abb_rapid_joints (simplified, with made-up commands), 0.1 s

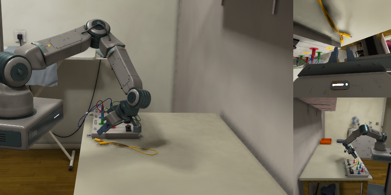R joints -57 70 -58 114 -118 -94 158, 356 149 53, -66 24 -71, -35 -94 1, 25. Torso joints 516. Camera 747 -1270 605, -15 95 -27, 99 17 4
MoveAbsJ [-56.5,70.4,-58.0,113.5,-117.9,-94.5,157.8], v10, fine, tool0;
g_MoveTo 25.3;
Set_torso [515.5];

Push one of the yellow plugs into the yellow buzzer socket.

MoveAbsJ [-56.6,70.8,-57.6,113.6,-117.6,-94.1,157.4], v20, fine, tool0;
